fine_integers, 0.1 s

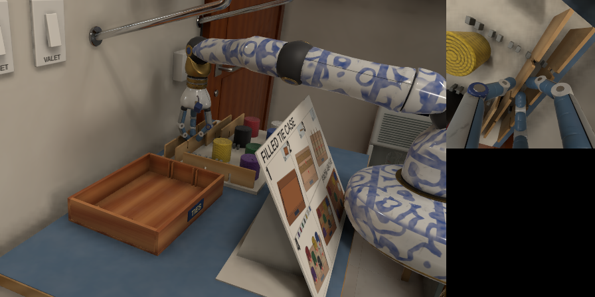R 692 -159 882, -1 0 -100, 100 -1 -1, 19, tips 0 -17 146, 15 9 147, -15 9 147. Base. Camera 213 905 1337, 31 -87 -39, -92 -37 10
69211,-15924,88249,-22340,-22048,90,1870,0,-1707,14643,1524,877,14666,-1507,869,14661,0,0,0

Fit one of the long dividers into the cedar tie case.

69213,-15926,88270,-22341,-22050,87,1013,0,-1207,14643,1208,648,14658,-1193,726,14654,7,20,-1
